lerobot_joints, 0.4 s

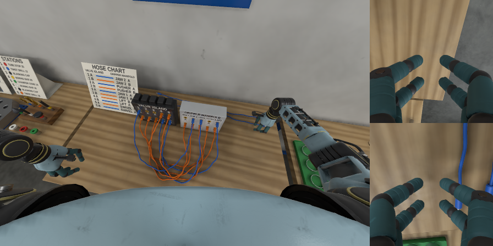R joints 33 47 -40 59 59 -74 18, 482 -456 903, -1 0 -100, 94 -33 -1, 22, tips 19 -19 131, 19 19 131, -19 20 131, -19 -19 131. L joints 15 128 -62 134 94 -36 11, 228 448 1061, 0 1 -100, -100 7 0, 22, tips 19 19 131, 19 -19 131, -19 -19 131, -19 19 131. Torso joints 892. Base. Head 0 60. Camera 119 -2 1575, 51 0 -86, 0 -100 0
{"right_j1.pos": 32.6, "right_j2.pos": 47.4, "right_j3.pos": -39.6, "right_j4.pos": 58.5, "right_j5.pos": 58.6, "right_j6.pos": -74.0, "right_j7.pos": 18.2, "right_grip.pos": 19, "right_thumb_x.pos": 19.0, "right_thumb_y.pos": -18.6, "right_thumb_z.pos": 131.1, "right_index_x.pos": 18.6, "right_index_y.pos": 19.1, "right_index_z.pos": 130.6, "right_middle_x.pos": -18.6, "right_middle_y.pos": 19.7, "right_middle_z.pos": 131.0, "right_ring_x.pos": -18.6, "right_ring_y.pos": -18.9, "right_ring_z.pos": 131.2, "left_j1.pos": 15.1, "left_j2.pos": 127.6, "left_j3.pos": -62.2, "left_j4.pos": 133.5, "left_j5.pos": 93.9, "left_j6.pos": -36.0, "left_j7.pos": 11.4, "left_grip.pos": 20, "left_thumb_x.pos": 18.7, "left_thumb_y.pos": 18.9, "left_thumb_z.pos": 131.1, "left_index_x.pos": 18.6, "left_index_y.pos": -19.2, "left_index_z.pos": 130.9, "left_middle_x.pos": -18.6, "left_middle_y.pos": -18.8, "left_middle_z.pos": 130.9, "left_ring_x.pos": -18.6, "left_ring_y.pos": 19.3, "left_ring_z.pos": 130.5, "t1.pos": 891.7, "forward.pos": 0.0, "left.pos": 0.0, "turn_left.pos": 0.0, "pan.pos": 0.1, "tilt.pos": 59.5}

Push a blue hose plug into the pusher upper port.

{"right_j1.pos": 32.0, "right_j2.pos": 47.9, "right_j3.pos": -39.6, "right_j4.pos": 60.1, "right_j5.pos": 58.5, "right_j6.pos": -74.2, "right_j7.pos": 19.2, "right_grip.pos": 20, "right_thumb_x.pos": 19.0, "right_thumb_y.pos": -18.6, "right_thumb_z.pos": 131.1, "right_index_x.pos": 18.6, "right_index_y.pos": 20.0, "right_index_z.pos": 131.2, "right_middle_x.pos": -18.6, "right_middle_y.pos": 20.2, "right_middle_z.pos": 131.0, "right_ring_x.pos": -18.6, "right_ring_y.pos": -18.8, "right_ring_z.pos": 131.2, "left_j1.pos": 15.2, "left_j2.pos": 127.6, "left_j3.pos": -63.0, "left_j4.pos": 133.1, "left_j5.pos": 94.4, "left_j6.pos": -35.6, "left_j7.pos": 10.3, "left_grip.pos": 20, "left_thumb_x.pos": 18.7, "left_thumb_y.pos": 18.9, "left_thumb_z.pos": 131.1, "left_index_x.pos": 18.6, "left_index_y.pos": -19.9, "left_index_z.pos": 130.8, "left_middle_x.pos": -18.6, "left_middle_y.pos": -19.6, "left_middle_z.pos": 130.7, "left_ring_x.pos": -18.6, "left_ring_y.pos": 19.9, "left_ring_z.pos": 130.6, "t1.pos": 891.7, "forward.pos": 21.9, "left.pos": -65.3, "turn_left.pos": 4.3, "pan.pos": 0.1, "tilt.pos": 59.5}
